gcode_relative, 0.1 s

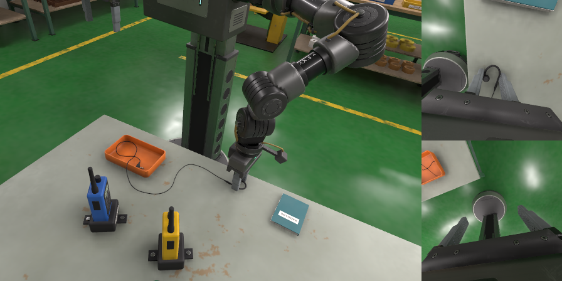R 365 -126 282, 0 0 -100, 0 -100 0, 110. L 438 449 12, 0 0 -100, 100 -2 0, 35. Camera 965 610 599, -68 -35 -64, -53 84 11

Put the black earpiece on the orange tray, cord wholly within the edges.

T2 G91 G1 X-2.6 Y-9.1 Z15.0 A0.0 B0.0 C0.0 S27.7
